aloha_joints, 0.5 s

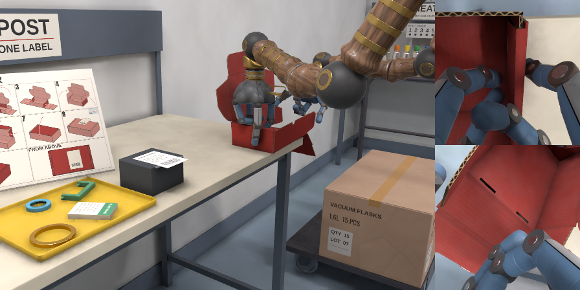R joints 54 25 -50 75 70 -95 -3, 651 -240 909, 3 78 -62, 100 -3 1, 166, tips 0 -101 179, -25 0 111, 0 85 179, 17 0 147. L joints 14 25 -45 87 18 -104 -13, 652 51 895, 1 0 -100, -69 72 0, 33, tips 0 34 186, 19 -3 179, 0 -18 180, 25 1 115. Torso joints 533. Base. Camera -37 1197 1264, 56 -78 -29, -81 -59 0
[0.244, 0.436, -0.791, 1.512, 0.307, -1.810, -0.227, 0.17, 0.000, 0.034, 0.186, 0.019, -0.003, 0.179, 0.000, -0.018, 0.180, 0.025, 0.001, 0.115, 0.949, 0.434, -0.866, 1.309, 1.222, -1.651, -0.052, 0.85, 0.000, -0.101, 0.179, -0.025, 0.000, 0.111, 0.000, 0.085, 0.179, 0.017, 0.000, 0.147, 0.533, 0.000, 0.000, 0.000]

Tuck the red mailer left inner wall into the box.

[0.243, 0.437, -0.791, 1.512, 0.308, -1.814, -0.226, 0.17, 0.000, 0.035, 0.187, 0.019, -0.003, 0.179, 0.000, -0.018, 0.180, 0.026, -0.002, 0.115, 0.950, 0.433, -0.867, 1.312, 1.221, -1.652, -0.053, 0.85, 0.000, -0.100, 0.179, -0.026, 0.000, 0.113, 0.000, 0.085, 0.179, 0.021, 0.000, 0.142, 0.532, 0.000, 0.000, 0.000]
